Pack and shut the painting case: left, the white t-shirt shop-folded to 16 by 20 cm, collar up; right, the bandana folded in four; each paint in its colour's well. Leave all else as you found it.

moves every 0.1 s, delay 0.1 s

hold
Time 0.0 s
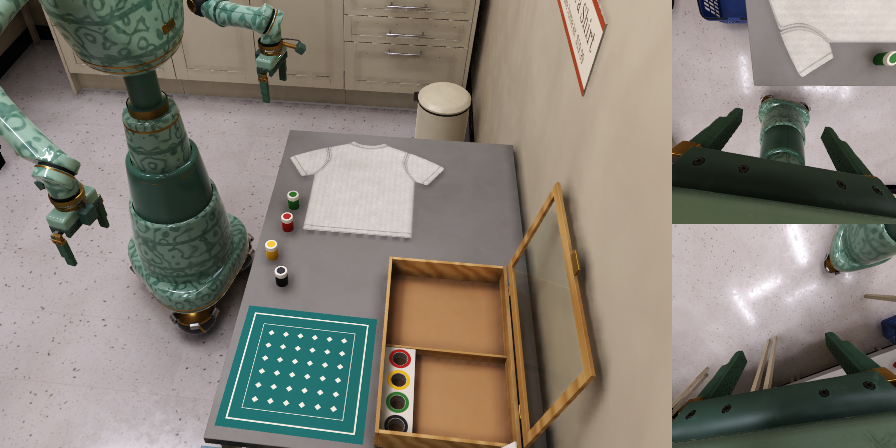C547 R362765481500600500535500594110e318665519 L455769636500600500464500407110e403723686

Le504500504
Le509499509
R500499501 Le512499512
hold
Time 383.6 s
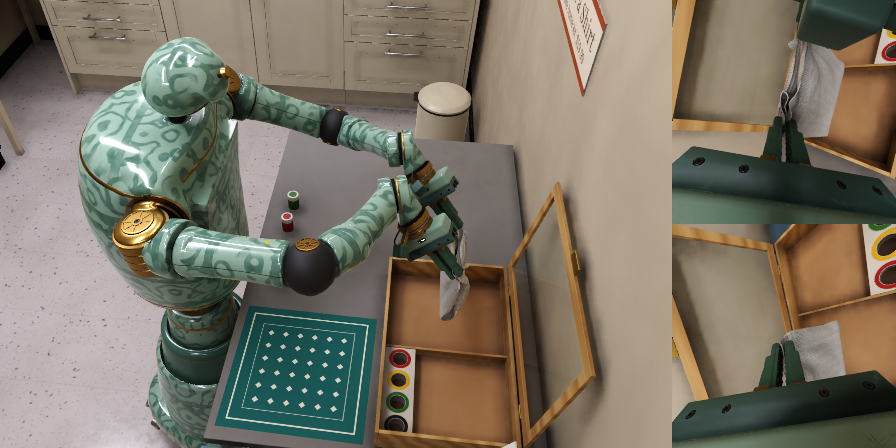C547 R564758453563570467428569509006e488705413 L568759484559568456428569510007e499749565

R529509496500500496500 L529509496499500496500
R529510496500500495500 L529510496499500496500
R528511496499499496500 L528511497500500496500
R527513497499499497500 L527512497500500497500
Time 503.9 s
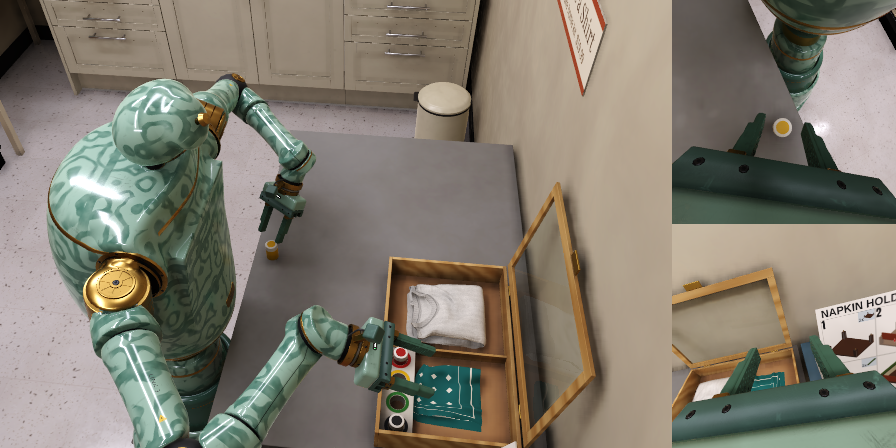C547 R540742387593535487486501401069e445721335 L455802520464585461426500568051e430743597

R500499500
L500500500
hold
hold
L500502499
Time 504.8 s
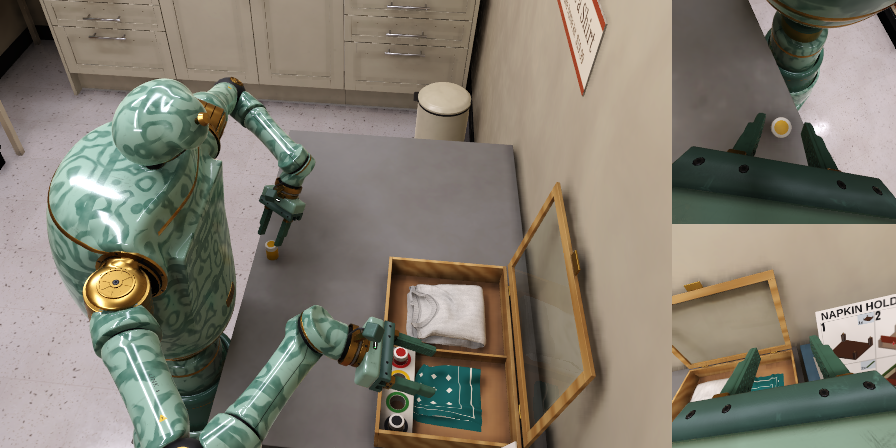C547 R541741387593534487486500401069e445721335 L455806520464585461426500568051e429745596

L500512500500500500496
L500512500
L500511500500500499496
L499509500
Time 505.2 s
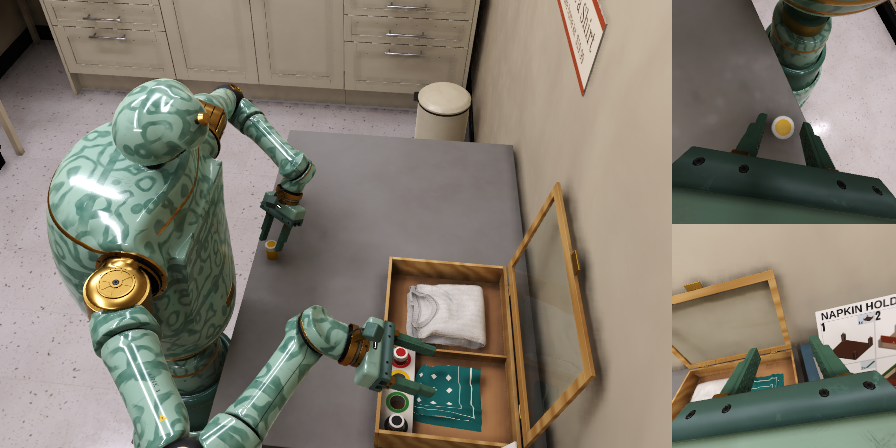C547 R541741387593534487486500401069e445721335 L455811520464585461426500568046e427749594

L500507500
hold
hold
hold
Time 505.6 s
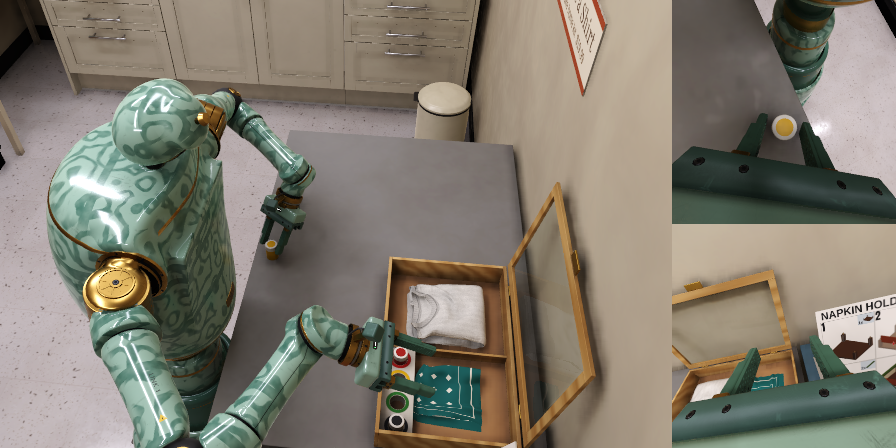C547 R541741387593534487486500401069e445721335 L455813520464585461426500568046e426751593

L499499500500500500496
hold
L499500501501500501496
hold
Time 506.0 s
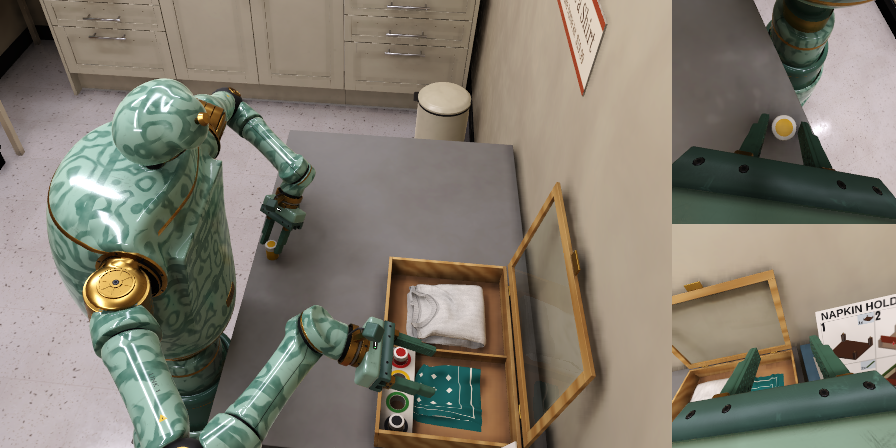C547 R541741387593534487486500401069e445721335 L455813520464585461426500568037e426751593

L500499500500500500496
hold
L499500500500500500496
hold
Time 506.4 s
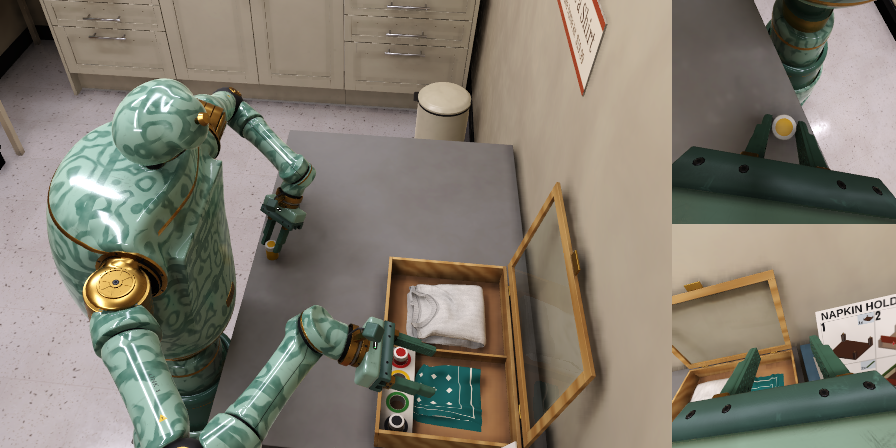C547 R541741387593534487486500401069e445721335 L455813520464585461426500568031e427751593

L499499500500500500496
L500495500
L500489500500500500496
L501482499
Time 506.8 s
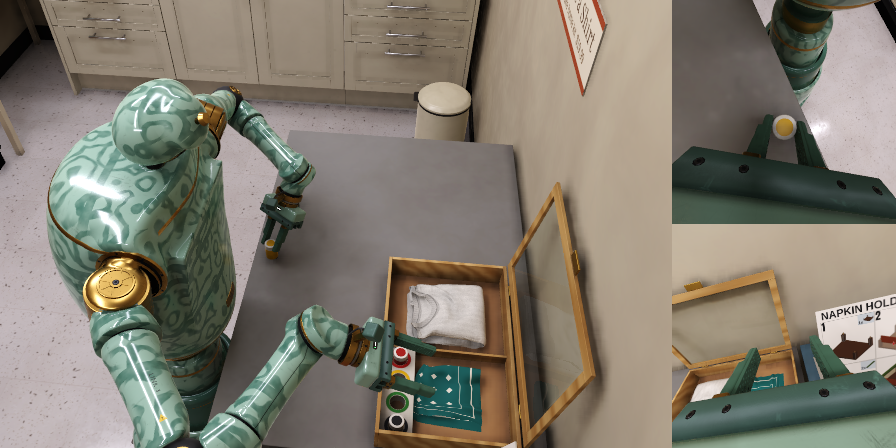C547 R541741387593534487486500401069e445721335 L455812520464585461426500568031e427750594

L501477497e506489505
L503475494500499500500
L507474490500497500500
L516473480499494500500
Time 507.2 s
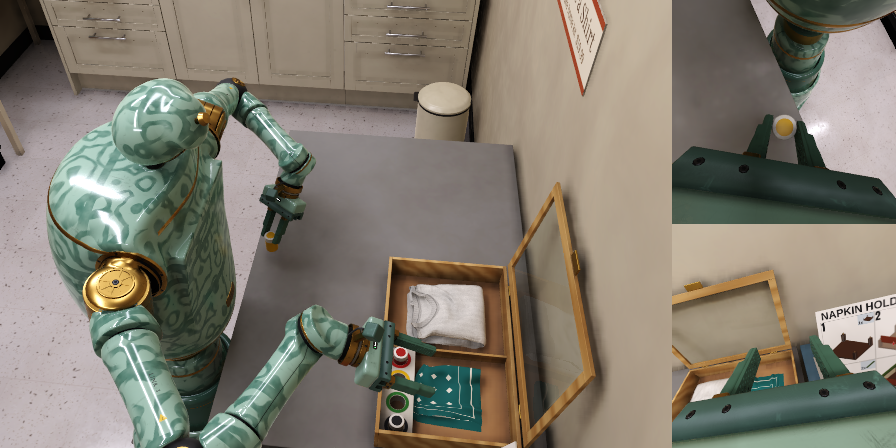C547 R540741387593534487486500401069e445721335 L456802518465585461425499567031e430745596

L524473470499493500500
L527478465500492500500
L529484463500492500500
L529488462499492500500
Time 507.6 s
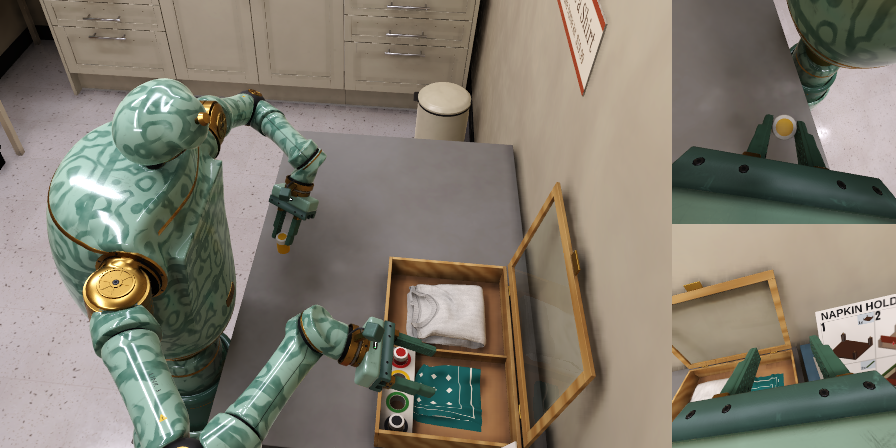C547 R541741387593534487486500401069e445721335 L466792506469585458419499558031e442752591

L529491462499492500500e535525467
L530493462499492499500e533522465
L531493461499492499500e533516464
L531494461500492500500e532512463
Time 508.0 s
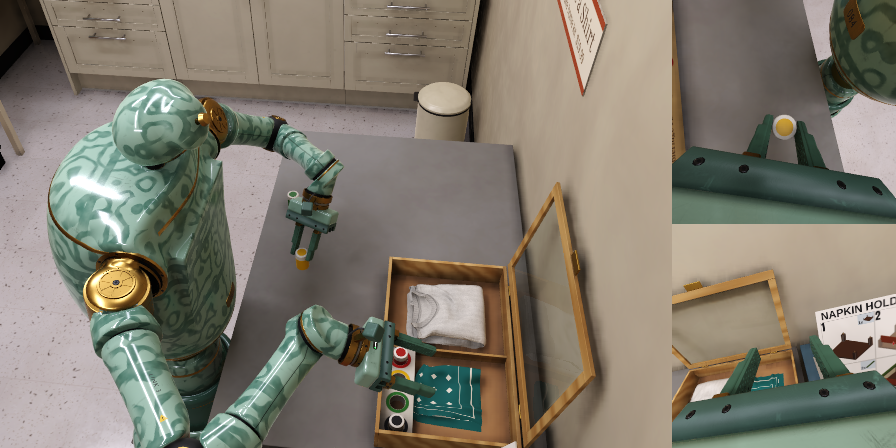C547 R541741387593534487486500401069e445721335 L479788489474585454413499549031e458762577

L531495461500492500500
L531496460499492499500
L531498460499492499500
L531499461500492499500
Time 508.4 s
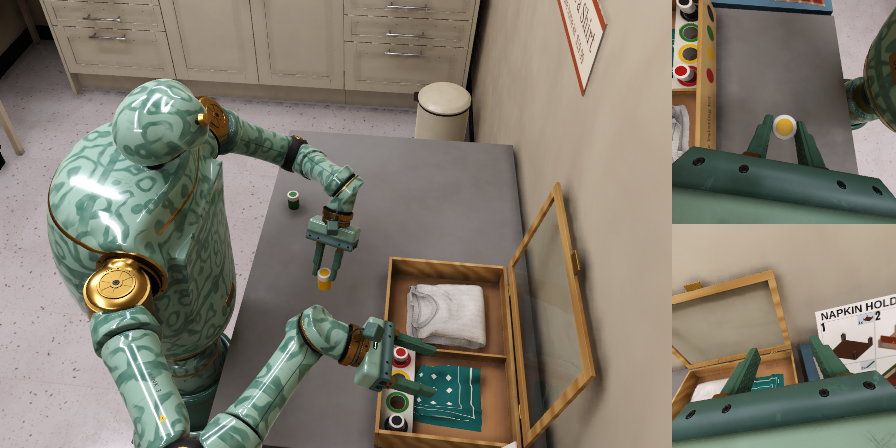C547 R541741387593534487486500401069e445721335 L493786471479585452408499539031e472766560

L532499461500491499500e517504459
L533500459499491499500
L534501458499491499500
L534502458499491499500
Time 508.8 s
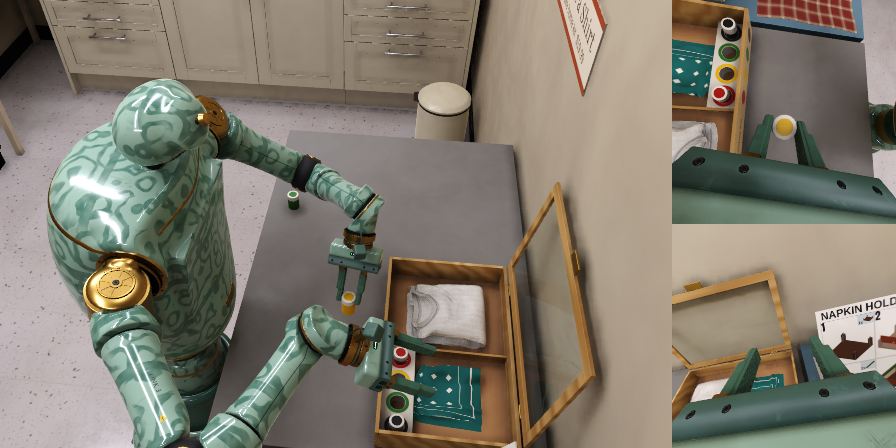C547 R541741387593534487486500401069e445721335 L507786453485585450404499528031e480767542

L534503458499491499500
L532503459499492499500
L531504462500492499500
L528505467500491499500
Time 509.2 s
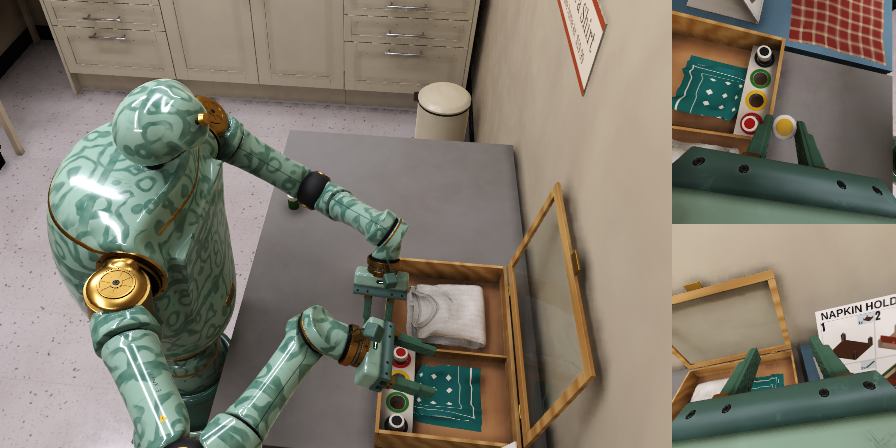C547 R541741387593534487486500401069e445721335 L521787435491585448401499517031e486764522

L524507472499492499500
L519514478499494500500
L514521485
L508525492
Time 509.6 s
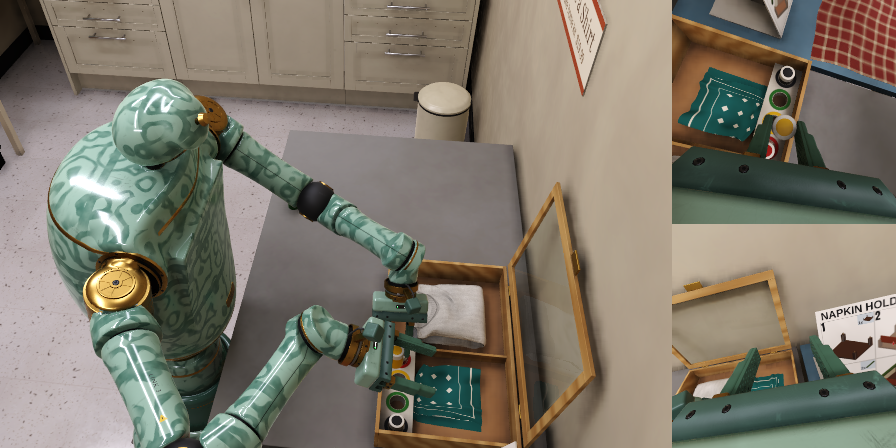C547 R541741387593534487486500401069e445721335 L530792423495585448400499507031e487759508

L503524498
L501520501
L500514501
L500507501
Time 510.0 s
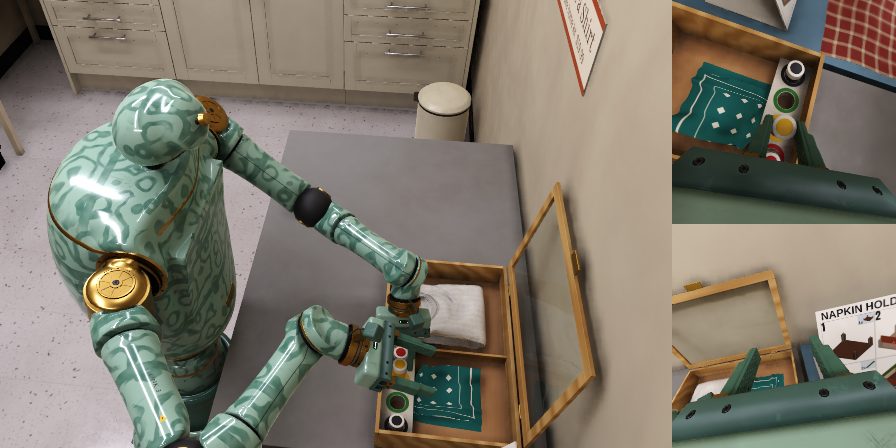C547 R541741387593534487486500401069e445721335 L532801421496585447400499507031e485760504

hold
hold
hold
L500501500
L500503501
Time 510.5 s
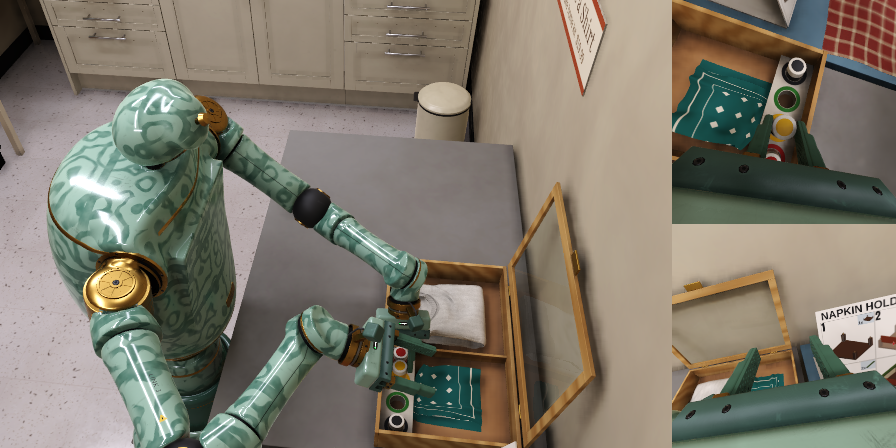C547 R541741387593534487486500401069e445721335 L532802422496585447400499507031e485761504

L500504501
L500505501
L500505500
L500505500
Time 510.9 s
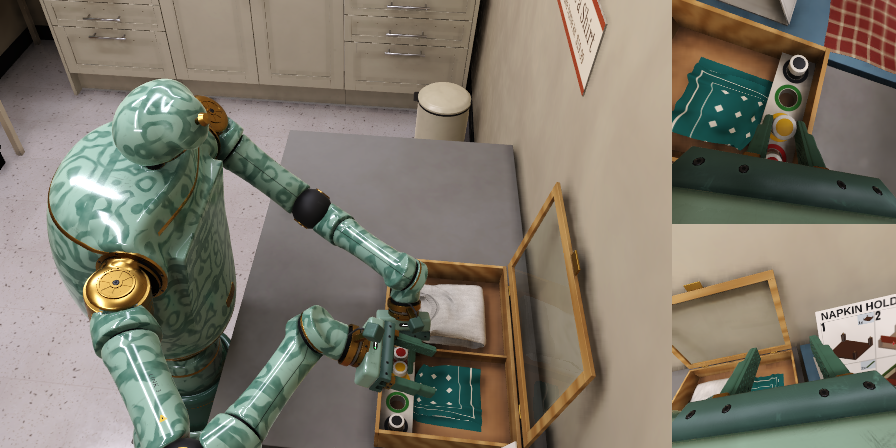C547 R541741387593534487486500401069e445721335 L532804422496585447400499507031e485761504

L500505500
L499505500
L499505500
L500505500500500499500
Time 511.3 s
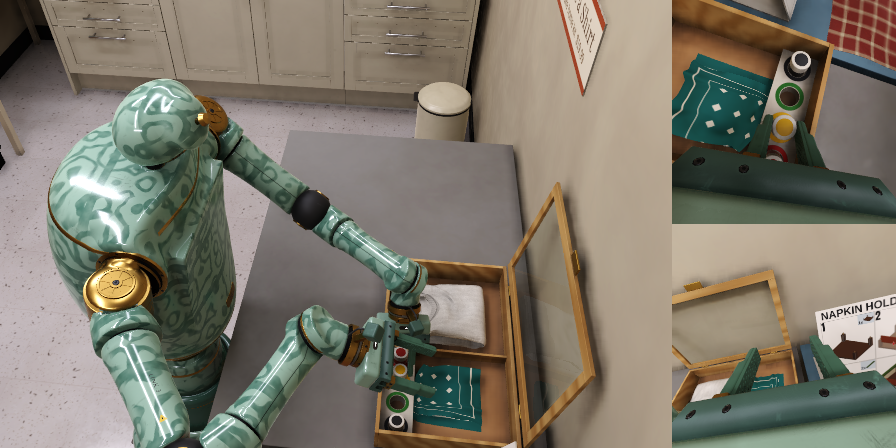C547 R541741387593534487486500401069e445721335 L532807422496585447400499507031e484761503

L500505501
L500505501
L500505500
L499505500
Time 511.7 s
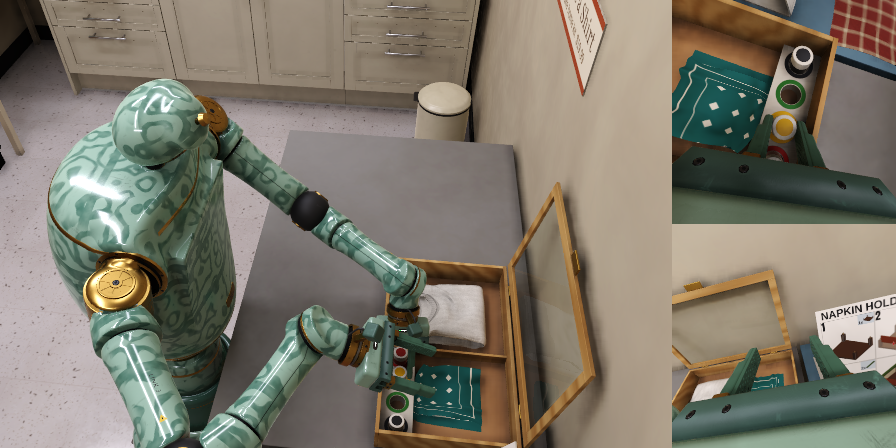C547 R541741387593534487486500401069e445721335 L532809422496585447400500507031e484762503

L499505500
L500505500
L500499500
hold
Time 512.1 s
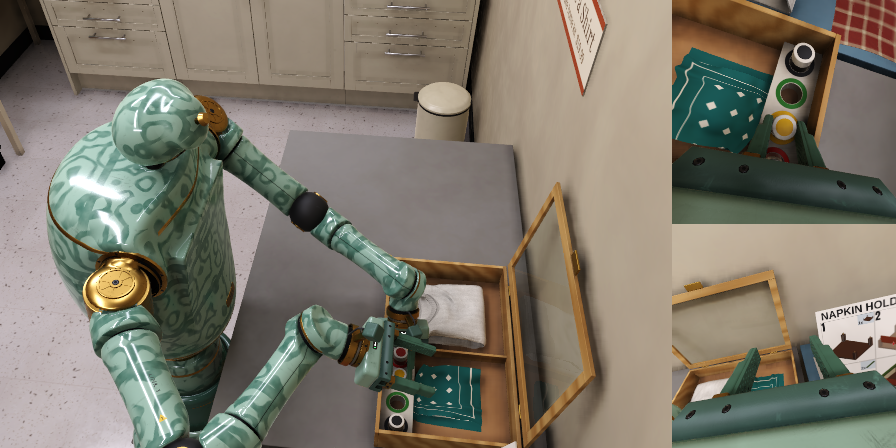C547 R540741387593534487486500401069e445721335 L532811422496585447400500507031e483762503

hold
hold
L499499501
hold
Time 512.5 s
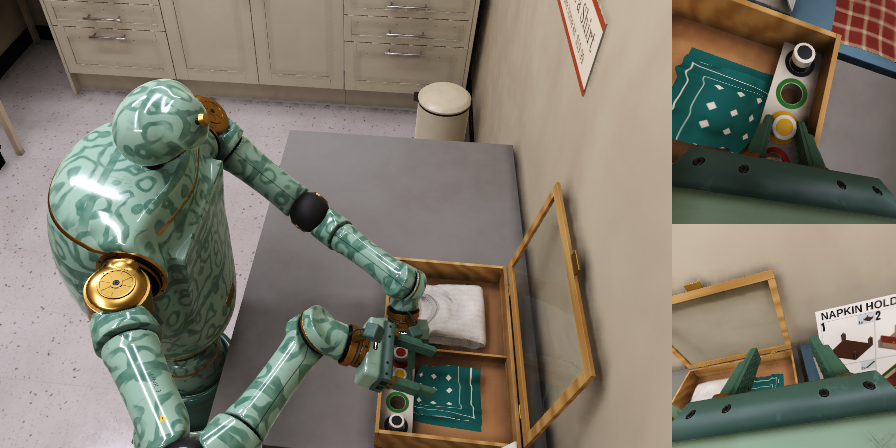C547 R541741387593534487486500401069e445721335 L532811422496585447400500507031e483762503

L500500500500500500510
L500500500500500500505
hold
hold
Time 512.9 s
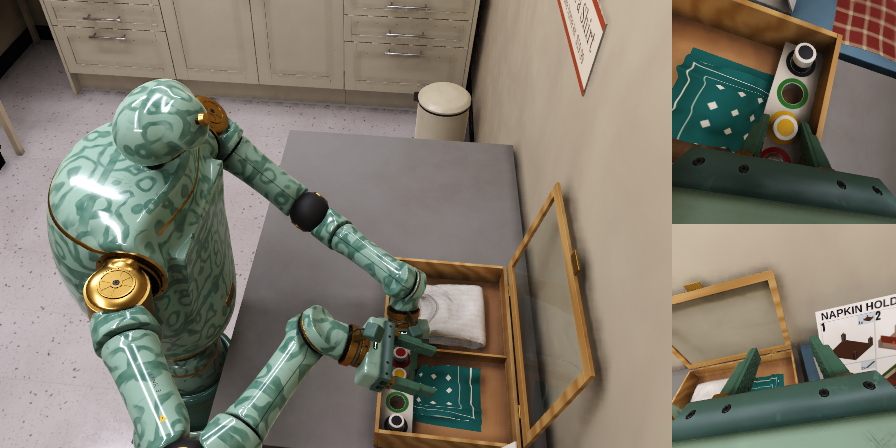C547 R541741387593534487486500401069e445721335 L532811422496585447400500507036e483762503

hold
hold
L500495500
L500490500
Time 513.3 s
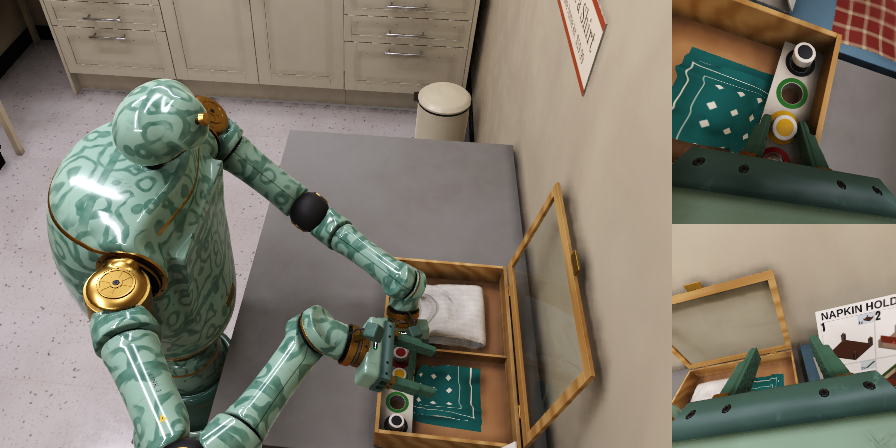C547 R541741387593534487486500401069e445721335 L532811422496585447400500507036e483762503

L501485501
L500481502
L499475503
L497472506500500500503
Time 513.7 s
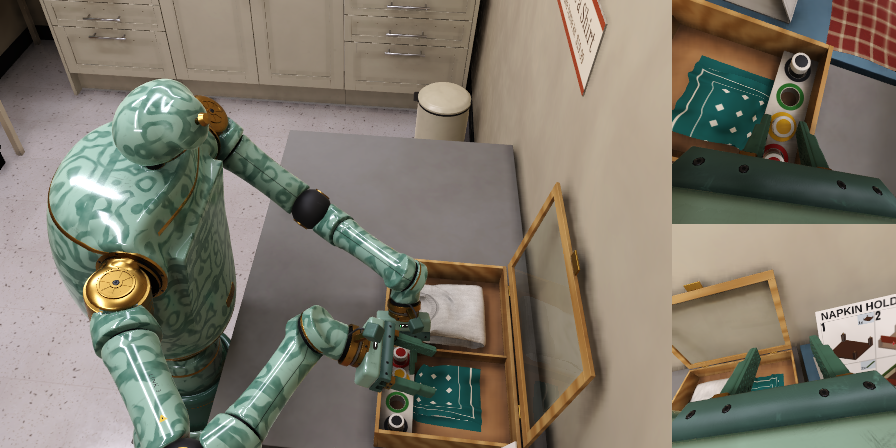C547 R541741387593534487486500401069e445721335 L532804422496585447400500507036e484761504

L494474512500501500500
L492480517500502501500
L489487523500504501500
L487492528500506500500
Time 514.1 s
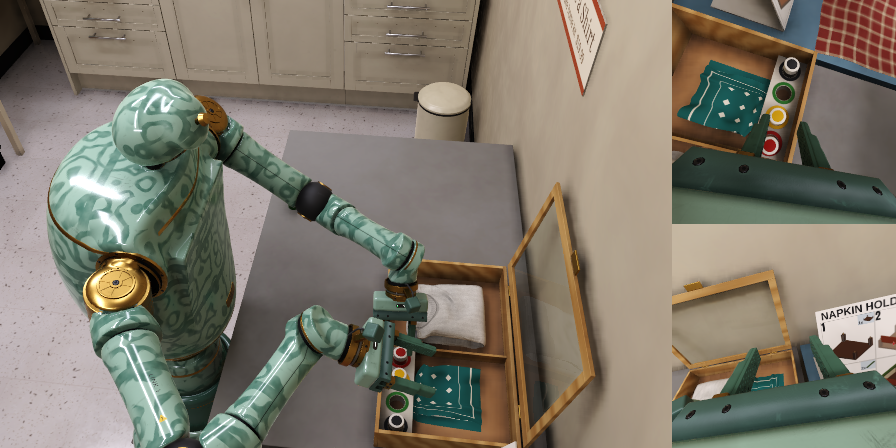C547 R541741387593534487486500401069e445721335 L530793428496585447400500508039e486761510

L484495533500507500500
L482496537500507501503
L481496541500507501500
L480496544500507501500
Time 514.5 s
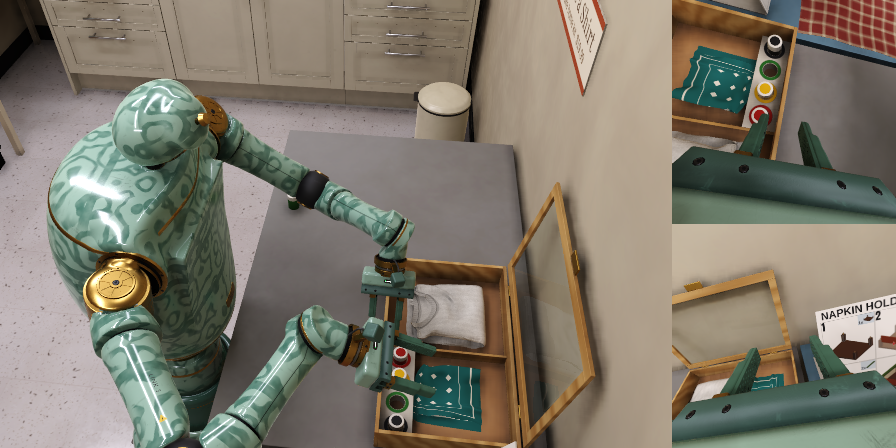C547 R541741387593534487486500401069e445721335 L523791443491585448402500518042e485765524

L479497547500507501500
L478498549500508500500
L478498549500508500500e483500544
L477499550500507501503e481498543
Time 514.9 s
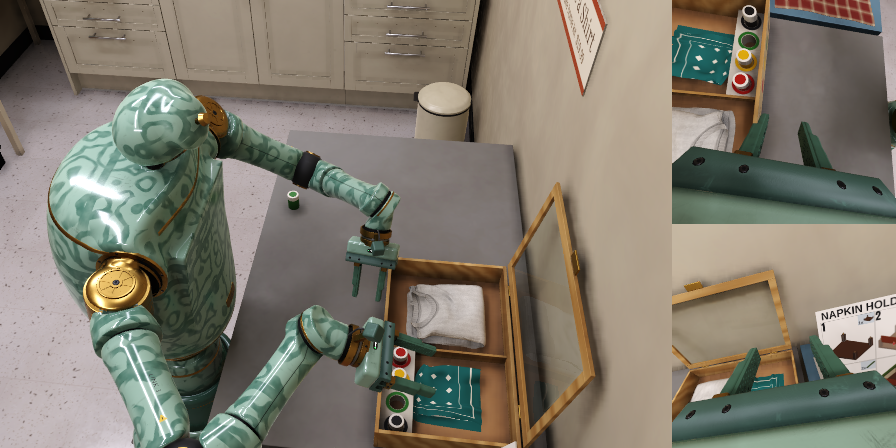C547 R541741387593534487487500401069e445721335 L514790463486585449404501528042e480766544

L477499550500507501500e480495544
L478499549500508501500e479492542
L478500548500508501500e477490539
L478500547500507501500e475488538
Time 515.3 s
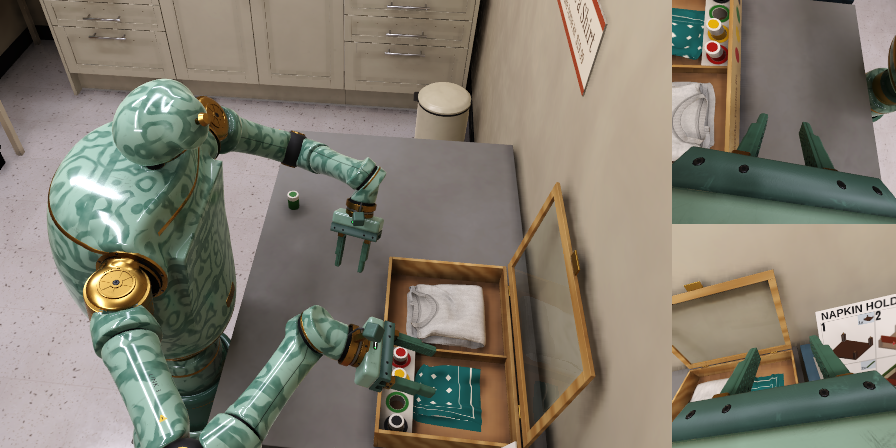C547 R541741387593534487486500401069e445721335 L505789485480585451407501538045e471764563

L479500545500506501500e475486535
L480500544500506501503e474484533
L481501544500506500500
L480502545500507500500
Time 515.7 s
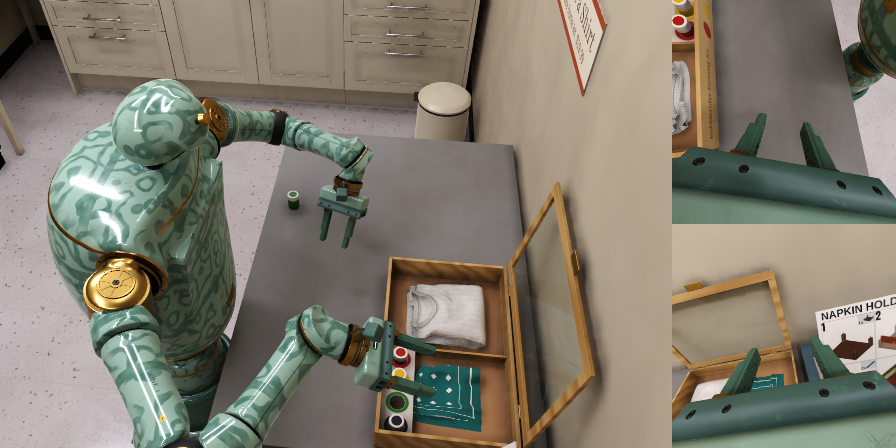C547 R541741387593534487486500401069e445721335 L496789504476585453411500546048e460759578

L480503545501507501500
L480503544501506501500
L480504544500506500500e470472523
L480504544500506500503
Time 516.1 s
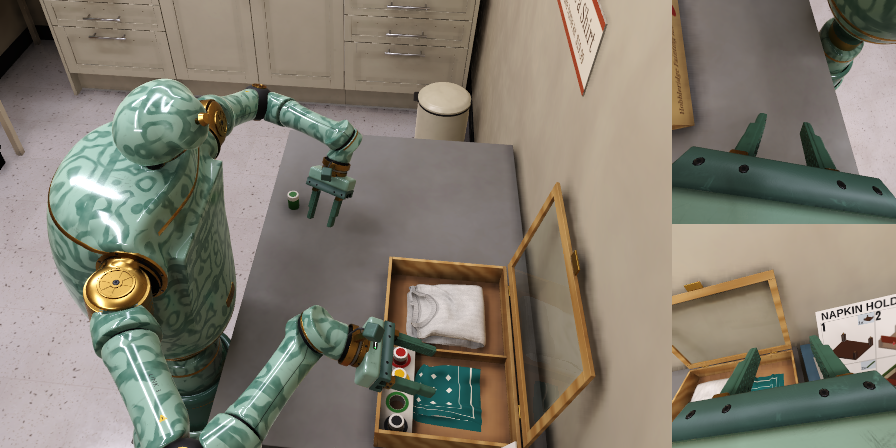C547 R541741387593534487487500401069e445721335 L487791524472585455416500554048e447748591

L481505542500506501500e476468517
L482506541500506500500e475477512
L481507540500506500500e472492506
L480507541501506500500e469503502
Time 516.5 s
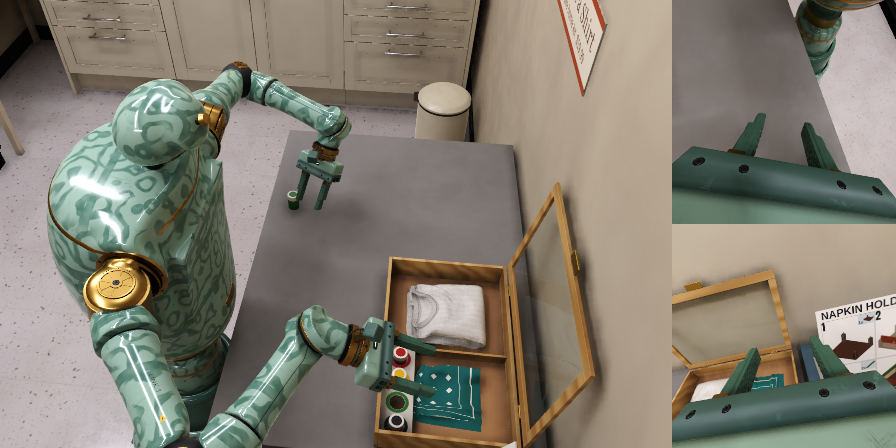C547 R541742387593534487486500401069e445721335 L479793542468585458421501561051e435736599

L482507538501505501500
L484507533501504501500
L487508529500503500500
L488509525500502500500
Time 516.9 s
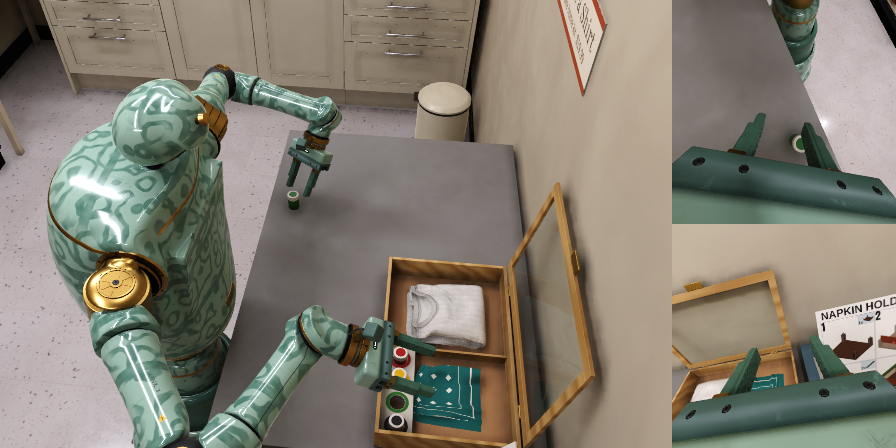C547 R541741387593534487486500401069e445721335 L472796557465585460425500566051e424738599

L489510520
L492511516
L494510512
L495507508
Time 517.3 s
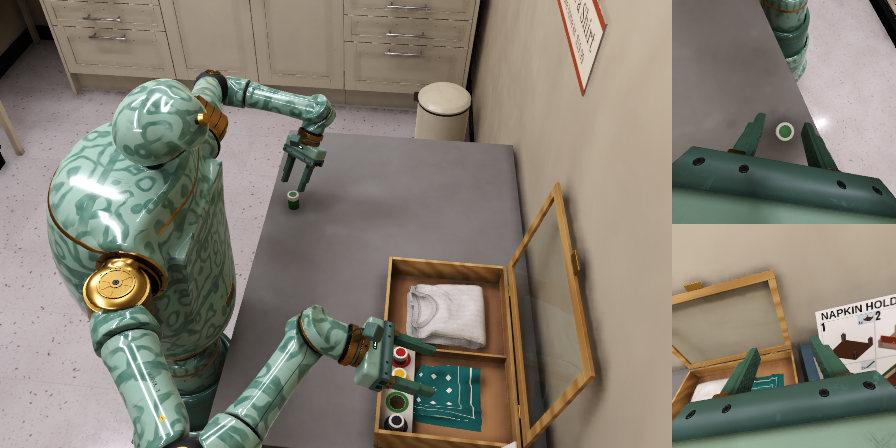C547 R541741387593534487486500401069e445721335 L468800566464585460426500567051e418741598

L497504505
hold
hold
hold
L500502500
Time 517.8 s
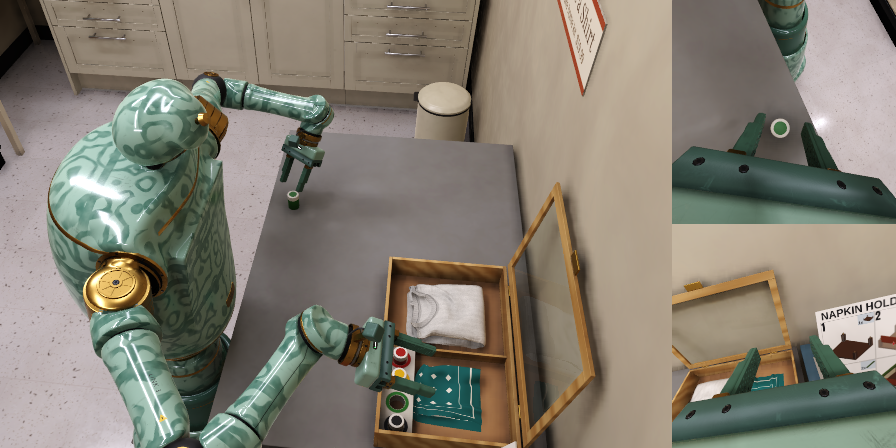C547 R541741387593534487486500401069e445721335 L467802567464585460426500567051e416742597

L500506500501501500500
L500509500
L500511500
L500512500
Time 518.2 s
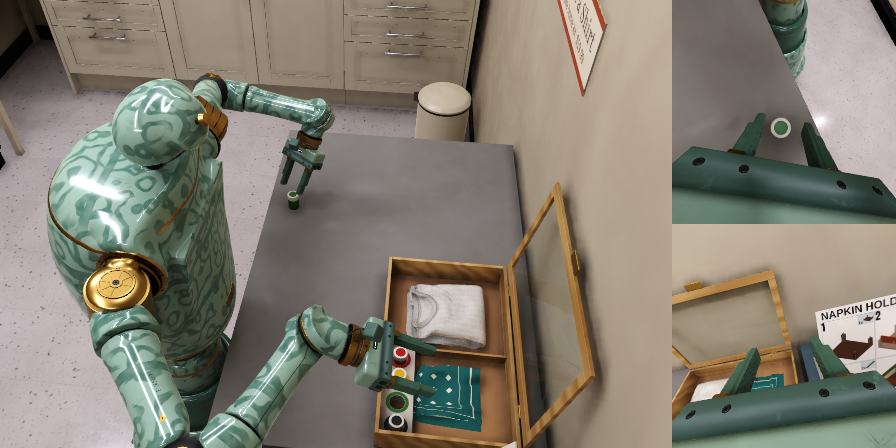C547 R541741387593534487486500401069e445721335 L467805568464585462427499568051e417743597

L500512500500500500496
L500512500
L500512500500500500496
L500510501
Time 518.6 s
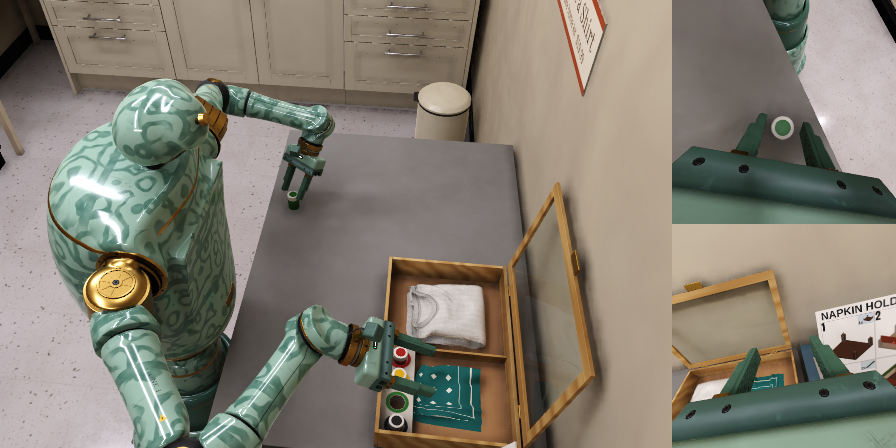C547 R541741387593534487486500401069e445721335 L467811567463585462427499568046e418746596

L499507500
hold
hold
hold
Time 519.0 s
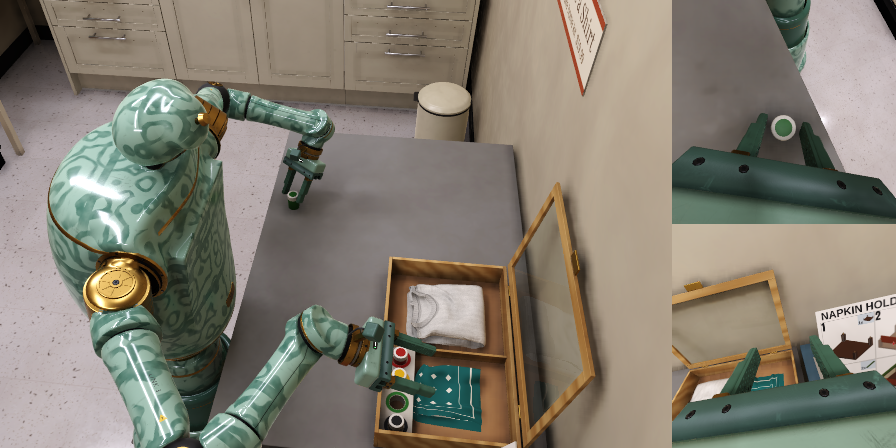C547 R541741387593534487486500401069e445721335 L467813567464585461427499568046e418748595

L500500501500500499496
hold
L500500500500500500496
hold
L500499500500500500496
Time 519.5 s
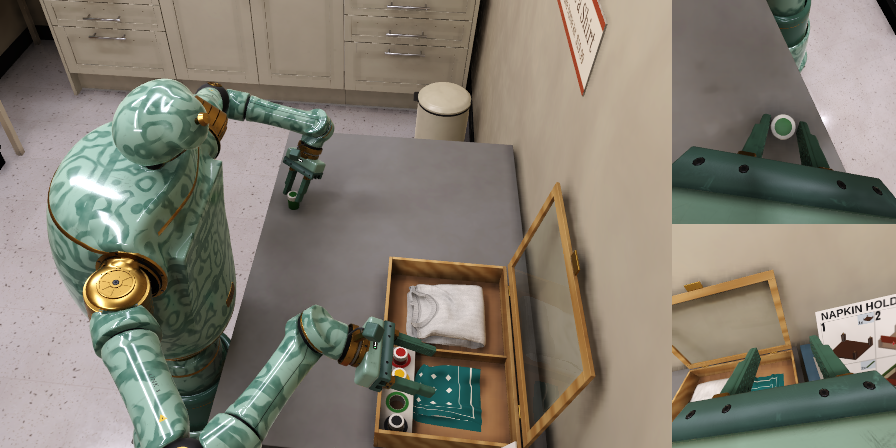C547 R541741387593534487486500401069e445721335 L467813568464585461427500568038e417748595

hold
L500500500500500500496
L500500500
L500499500500500500496
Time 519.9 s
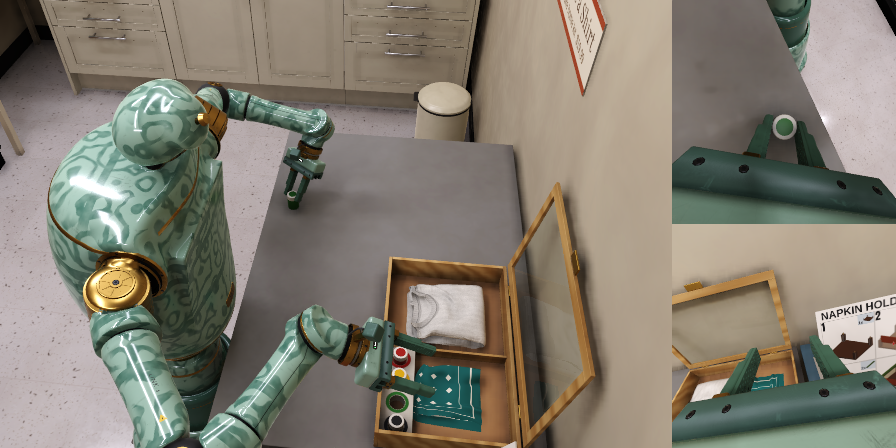C547 R541741387593534487486500401069e445721335 L468813568464585461427500568031e417748595

L500495500
L500490500
L499484499
L499480498
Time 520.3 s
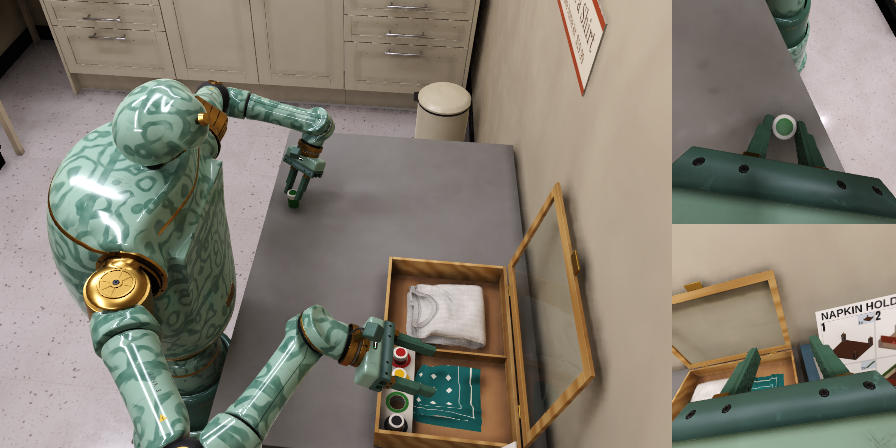C547 R541741387593534487486500401069e445721335 L468811568464585462427500568031e417746595

L501478496500499500500
L502477493500497500500
L505475485499496500500
L509474476499495500500
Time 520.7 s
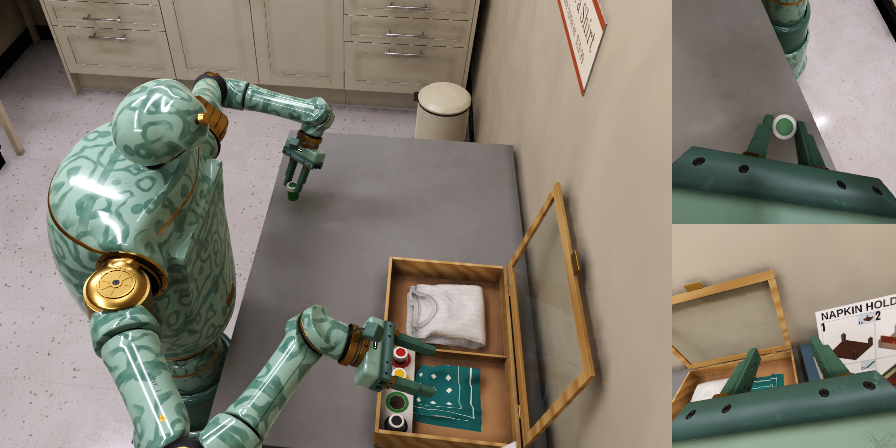C547 R541741387593534487486500401069e445721335 L468802566465585461425500566031e417741597

L514476466500494500500e515491504
L517480458500493500500e521491504
L517486456499493500500e528489503
L517491458499494500500e531485503
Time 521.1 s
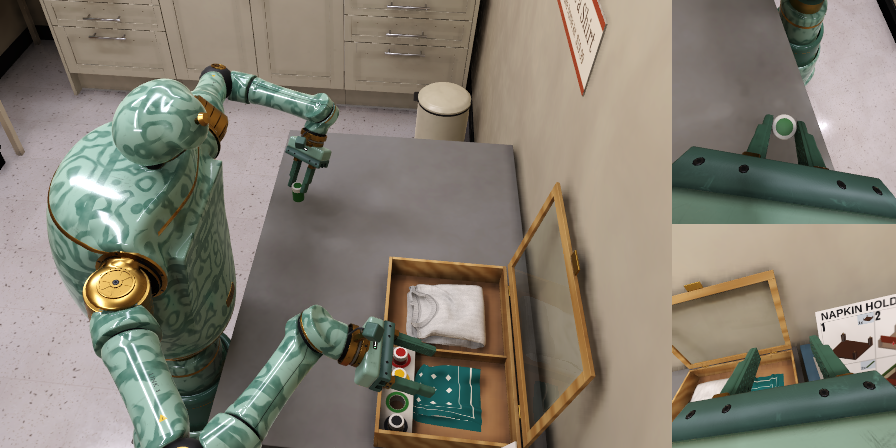C547 R541741387593534487486500401069e445721335 L474792552469585459420500560031e423736599

L514494465499495500500
L512496472499496499500e527482500
L510497475499496499500e520494498
L512497473500496499500e517518493
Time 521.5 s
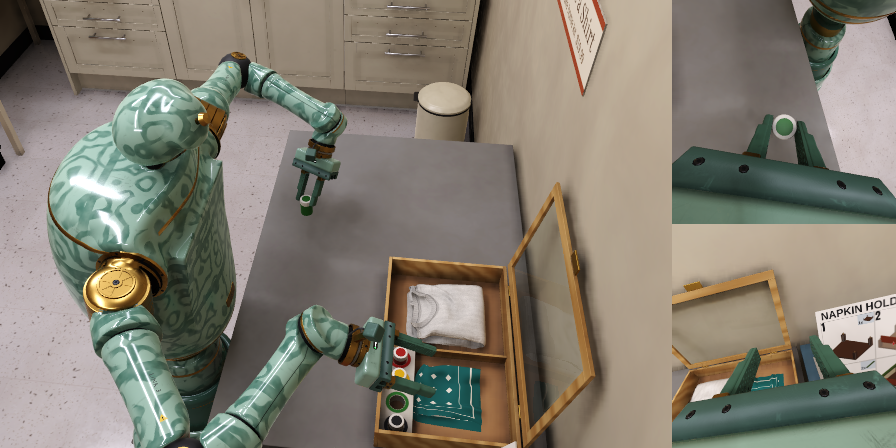C547 R541742387593534487486500401069e445721335 L479789536471585456416499554031e436728600

L515497464500495500500
L518496456499495500500
L519496453499495500500
L519496452500495499500
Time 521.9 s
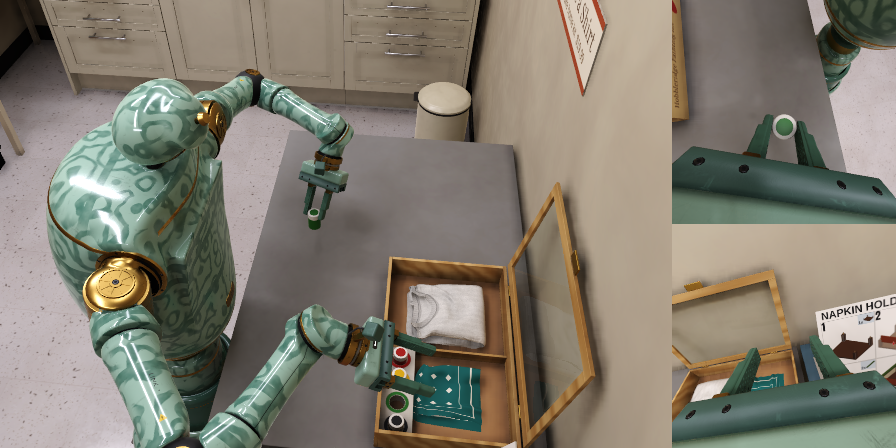C547 R541741387593534487486500401069e445721335 L485788521474585454412499548031e445742594

L519496452500494499500
L519497452500494500500
L520498453499494500500e532523463
L520498453499494499500e529520462
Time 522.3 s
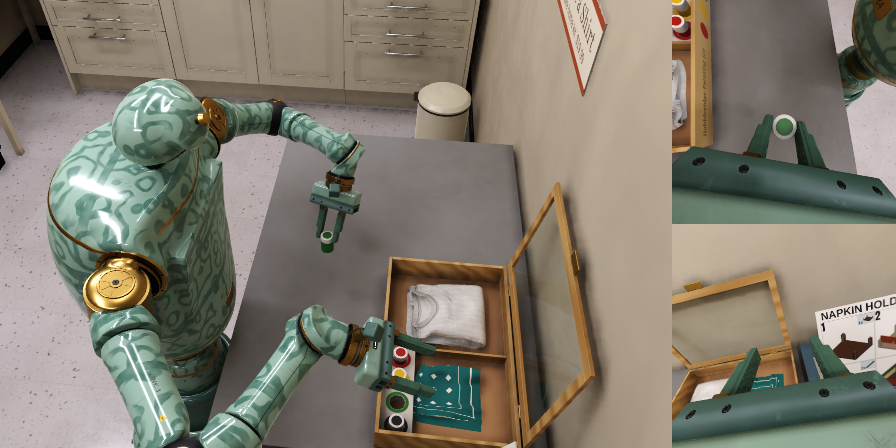C547 R541741387593534487486500401069e445721335 L494787500478585453409499541031e460755581

L519499453500494499500e527516461
L518499453500494500500
L519500452499494500500
L520500451499494499500
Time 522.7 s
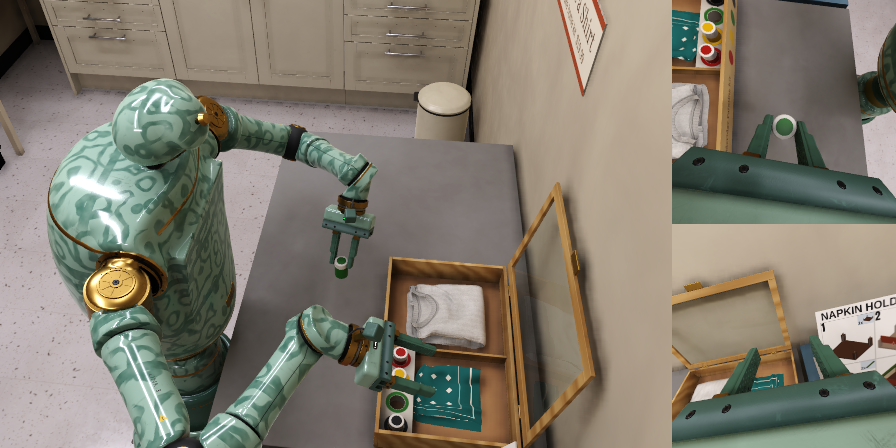C547 R541741387593534487486500401069e445721335 L502786479482585451406499534031e473762563

L521501450499494499500
L521501449499493500500e517505451
L521501448499493500500e514503449
L521501448500493499500e512500450
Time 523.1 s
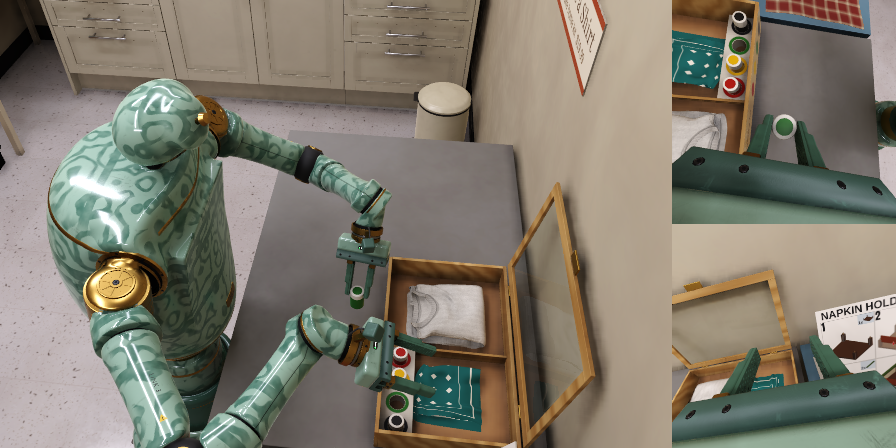C547 R541741387593534487486500401069e445721335 L511786457486585450404499526031e483764543

L521502450500494499500e509496451
L520503452499494500500
L519503453499493500500
L518503456499493499500
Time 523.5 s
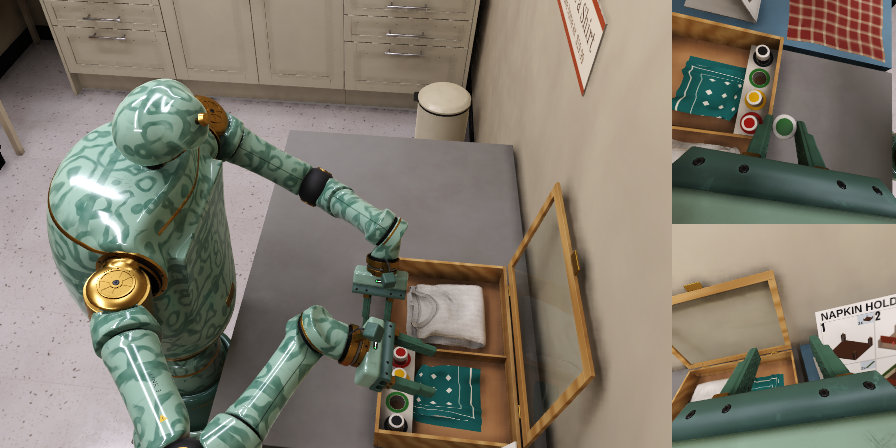C547 R541741386593534487486500401069e445721335 L520787435490585449402499518031e487762521

L517504461499494499500
L514505467499494500500
L512505472499495500500
L510509478499496500500
